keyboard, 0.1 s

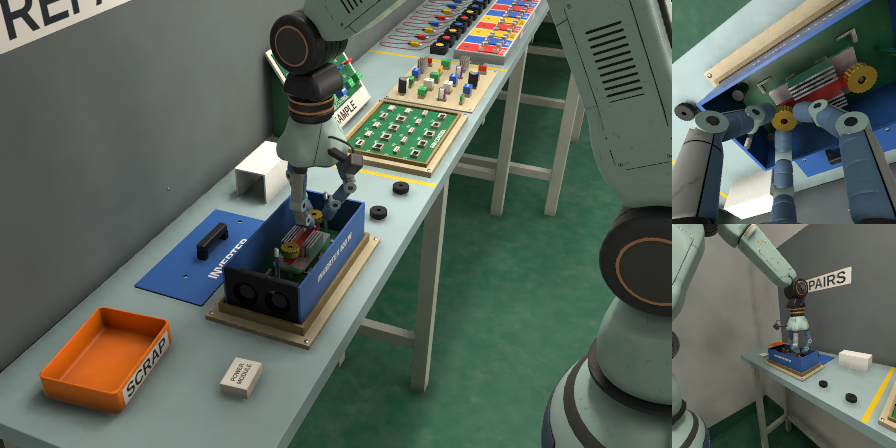R -30 532 849, 1 100 0, -99 1 -12, 20, tips 0 -18 146, 16 9 146, -15 8 146. Base. Camera 613, 0 54 84, 100 0 0

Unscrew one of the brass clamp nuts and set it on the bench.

> r4 x15
